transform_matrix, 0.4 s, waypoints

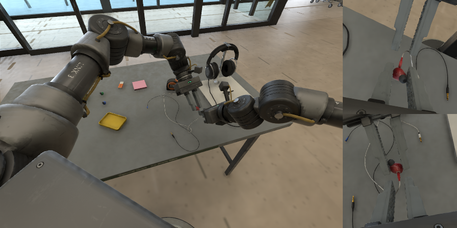R 550 105 929, 42 61 -67, 82 -58 -1, 16. L 574 143 921, -40 -64 -66, -86 52 2, 20. Base. Camera 121 36 1363, 61 31 -73, 45 -89 0
right matrix: 0.391 0.817 0.424 0.550 0.546 -0.577 0.608 0.105 0.741 -0.006 -0.672 0.929; gripper: 0.016
left matrix: -0.332 -0.856 -0.395 0.574 -0.574 0.516 -0.636 0.143 0.748 0.016 -0.663 0.921; gripper: 0.020
base: 0.000 0.000 0.000

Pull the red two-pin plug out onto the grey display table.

right matrix: 0.392 0.815 0.426 0.558 0.545 -0.579 0.606 0.117 0.741 -0.006 -0.672 0.918
left matrix: -0.332 -0.856 -0.396 0.574 -0.574 0.516 -0.636 0.143 0.749 0.016 -0.663 0.921; gripper: 0.010
